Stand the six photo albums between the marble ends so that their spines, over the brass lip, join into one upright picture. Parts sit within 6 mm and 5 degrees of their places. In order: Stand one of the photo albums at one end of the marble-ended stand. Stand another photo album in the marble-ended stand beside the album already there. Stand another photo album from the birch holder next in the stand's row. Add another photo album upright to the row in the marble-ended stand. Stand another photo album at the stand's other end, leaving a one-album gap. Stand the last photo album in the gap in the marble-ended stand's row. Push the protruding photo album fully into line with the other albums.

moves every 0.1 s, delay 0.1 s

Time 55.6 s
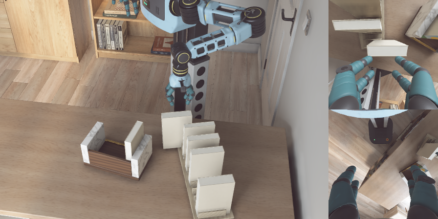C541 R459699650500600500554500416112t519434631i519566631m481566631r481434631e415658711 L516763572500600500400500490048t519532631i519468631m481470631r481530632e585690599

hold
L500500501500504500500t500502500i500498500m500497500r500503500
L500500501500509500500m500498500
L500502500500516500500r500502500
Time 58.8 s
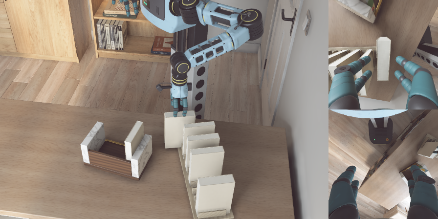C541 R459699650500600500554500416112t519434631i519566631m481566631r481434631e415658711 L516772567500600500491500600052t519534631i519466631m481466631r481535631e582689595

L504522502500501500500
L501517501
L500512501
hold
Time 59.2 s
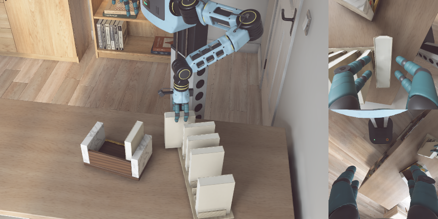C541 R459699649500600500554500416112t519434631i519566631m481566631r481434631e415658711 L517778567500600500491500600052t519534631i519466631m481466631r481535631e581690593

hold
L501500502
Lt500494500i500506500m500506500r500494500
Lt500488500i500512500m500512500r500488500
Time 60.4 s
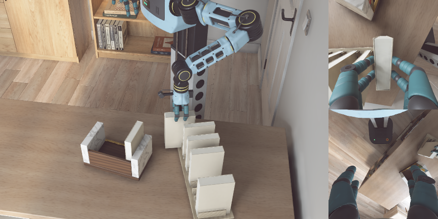C541 R459699650500600500554500416112t519434631i519566631m481566631r481434631e415658711 L517779567500600500491500600028t519522630i519478631m481478631r481522631e581690593

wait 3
L500492502
L500484502
L500471502e508500510
L500461502
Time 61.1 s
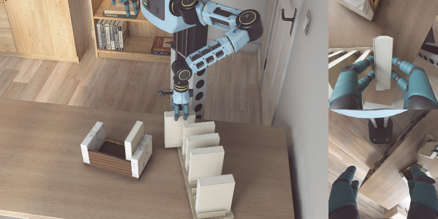C541 R459699649500600500554500416112t519434631i519566631m481566631r481434631e415658711 L517776567500600500491500600028t519522630i519478631m481478631r481522631e582689594

L501449502
L500442502
L500439501
L500439501e505503506
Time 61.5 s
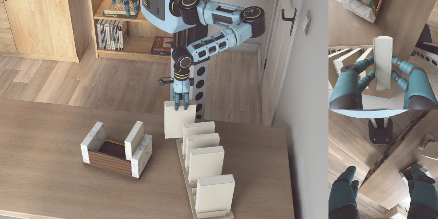C541 R459699650500600500554500416112t519434631i519566631m481566631r481434631e415658711 L517759568499600499491500600028t519522630i519478631m481478631r481522631e586688599

L500438501
L500439502500499500500
L496443500500495499500
L491449499499490499500
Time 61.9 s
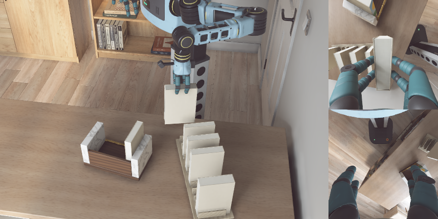C541 R459699649500600500554500416112t519434631i519566631m481566631r481434631e415658711 L517741567499600499491501600028t519522630i519478631m481478631r481522631e586689600

L482463495499484498500
L473477492499480498500
L464489488498478498500
L458494486498477499500
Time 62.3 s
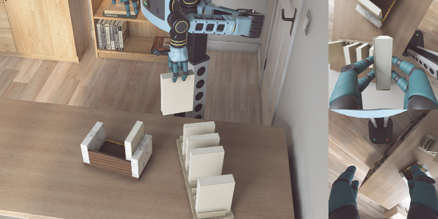C541 R459699650500600500554500416112t519434631i519566631m481566631r481434631e415658711 L510727565502600498472502596028t519522630i519477631m481478631r481522631e577690589

L455497486497477499500
L454497486497477499500
L454498486497477499500
L454498486497477499500
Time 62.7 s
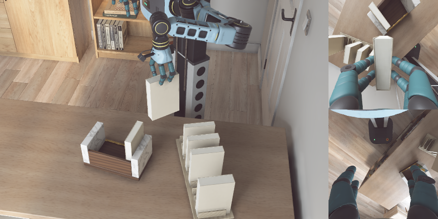C541 R459699649500600500554500416112t519434631i519566631m481566631r481434631e415658711 L495726559505600497446505584028t519522630i519477631m481478631r481522631e561694577

L453498485497477499500
L453498485497477499500e445509482
L453498485496478498500e446503487
L454497485496478498500e448497491
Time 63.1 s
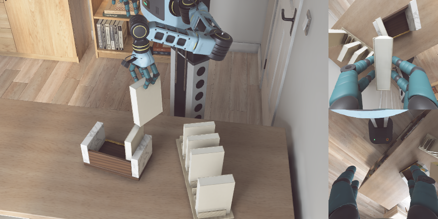C541 R459699649500600500554500416112t519434631i519566631m481566631r481434631e416658711 L478727553507600497425508566028t519522630i519477631m481478631r481522631e542698571

L456496486496479499500e450495494
L459496487496480499500e453495498
Re500500500 L465497489497483499500e461492501
L473498492497486500500e469489502
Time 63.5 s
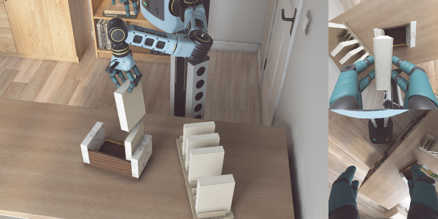C541 R459699649500600500554500416112t519434631i519566631m481566631r481434631e416658711 L465726548511599496413511547028t519522630i519477631m481478631r481522631e529697569

L482497495497491500500e480489502
L490496497498495500500e488491502
hold
hold
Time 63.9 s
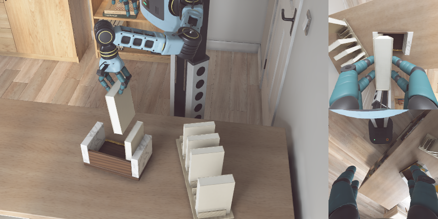C541 R459699649500600500554500416112t519434631i519566631m481566631r481434631e416657711 L457726545512599496407513535028t519522630i519477631m481478631r481522631e520693570

hold
hold
Lt500477491i500536480
hold
L501497503
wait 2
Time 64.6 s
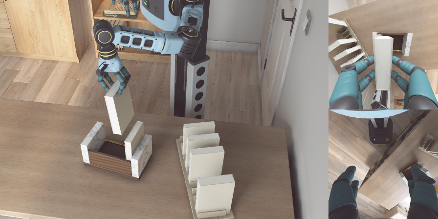C541 R459699649500600500554500416112t519434631i519566631m481566631r481434631e416657711 L457726545512599496407513535028t519522630i519478631m481478631r481522631e520693570

hold
L501507502
Re501501499 L502519502e504502500
L503534502500500499500e506507499
L503544502e506510500
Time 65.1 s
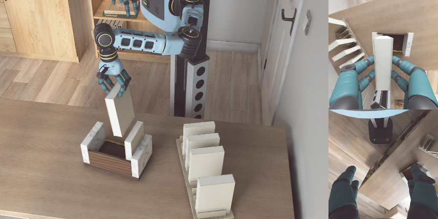C541 R459699650500600500554500416112t519434631i519566631m481566631r481434631e416657711 L457732545512599496407513535028t519522630i519478631m481478631r481522631e522694570

L503551501
L502555501
L502554501
L503551501
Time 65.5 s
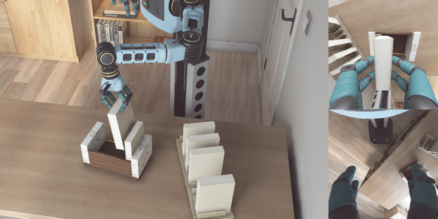C541 R459699649500600500554500416112t519434631i519566631m481566631r481434631e416657711 L457752545513599496407514535028t519522630i519478631m481478631r481522631e524700570

L503544500
L503538499
L503532498
L503527498
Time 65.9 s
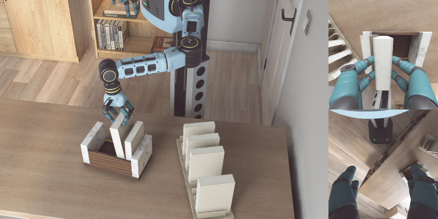C541 R459699649500600500554500416112t519434631i519566631m481566631r481434631e416657711 L458767544513599496407513535028t519522630i519478631m481478631r481522631e524705570

L503522499
L503518500
L502514501
L502510501
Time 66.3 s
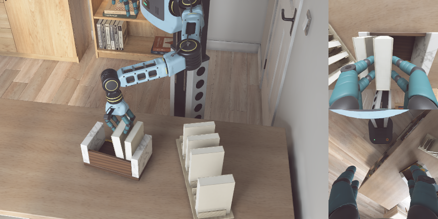C541 R459699649500600500554500416112t519434631i519566631m481566631r481434631e416657711 L459775543513599496407513535028t519522630i519478631m481478631r481522631e524707570

hold
L501501502
hold
hold
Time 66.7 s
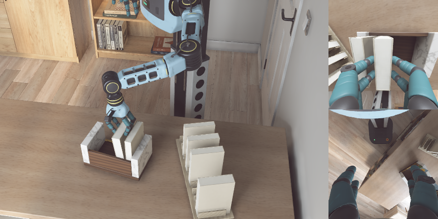C541 R459699650500600500554500416112t519434631i519566631m481566631r481434631e416657711 L459776543512599496407513535028t519522630i519477631m481478631r481522631e524708571

L500498501500500500500
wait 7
Lt500479492i500535481m500534482r500466482
L501500502t500490497i500518494m500518494r500483494
Lt500501500i500499500m500499500r500501500
L501501502t500502500i500498500m500498500r500502500
Lt500504500i500496500m500496500r500504500
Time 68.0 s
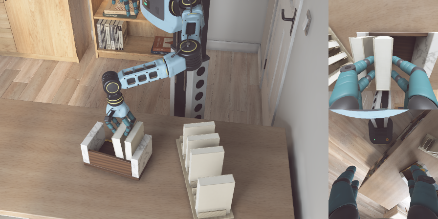C541 R459699650500600500554500416112t519434631i519566631m481566631r481434631e416657711 L459776543512599496407513535031t519523630i519476631m481476631r481524631e524708570

Lt500504500i500497500m500497500r500504500
Li500497500m500497500r500503500
Lt500501500
hold
Li500498500
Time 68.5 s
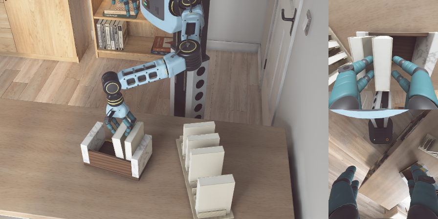C541 R459699650500600500554500416112t519434631i519566631m481566631r481434631e416657711 L459777543512599496407513535038t519527631i519473631m481473631r481528631e524708571

L500498501i500498500m500498500
hold
L499497502i500497500
L499496502
L500495502
L500493502i500499500m500501500
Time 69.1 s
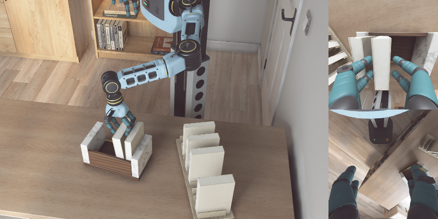C541 R459699650500600500554500416112t519434631i519566631m481566631r481434631e416657711 L459776543512599496407513535040t519527631i519470631m481471631r481528631e524708570

L500492502i500501500m500501500
L500487501
L500482501
L500476501
